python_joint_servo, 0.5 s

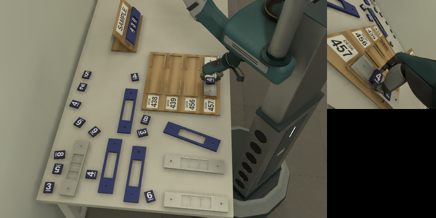R joints -30 96 135 -90 -20, 229 99 820, 15 -15 -98, 70 71 0, 23, tips 14 19 125, 15 71 126, 7 44 67. Torso joints 868. Base. Camera -414 884 1989, 45 -37 -81, -63 -78 0
arm.servo_j([-0.516, 1.680, 2.360, -1.572, -0.353])
arm.gripper.move(0.023)
arm.move_thumb(0.014, 0.019, 0.125)
arm.move_index(0.015, 0.071, 0.126)
arm.move_middle(0.007, 0.044, 0.067)
torso.move(0.868)
base.move(0.000, 0.000, 0.000)

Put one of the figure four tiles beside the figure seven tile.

arm.servo_j([-0.515, 1.686, 2.354, -1.569, -0.350])
arm.gripper.move(0.020)
arm.move_thumb(0.014, 0.020, 0.125)
arm.move_index(0.015, 0.070, 0.126)
arm.move_middle(0.007, 0.044, 0.068)
